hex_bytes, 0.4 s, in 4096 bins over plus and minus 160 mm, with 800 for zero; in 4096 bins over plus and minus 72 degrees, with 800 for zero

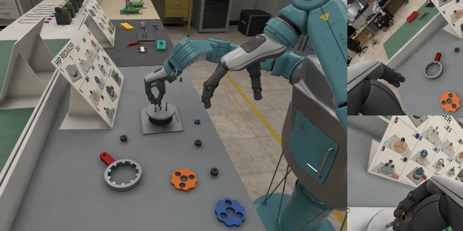R -52 457 728, 0 100 -1, -86 0 50, 3, tips 15 36 124, 24 53 126, 6 55 125. L 135 260 432, 0 100 0, 98 0 20, 96, tips 15 12 123, 21 -106 124, 4 -106 125. Base. Camera 1409, 2 58 81, 100 -3 0

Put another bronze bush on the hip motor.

8057FD883800800800FFF800800800800800800800800800800800800800800800000800800800800800800800800800800800800
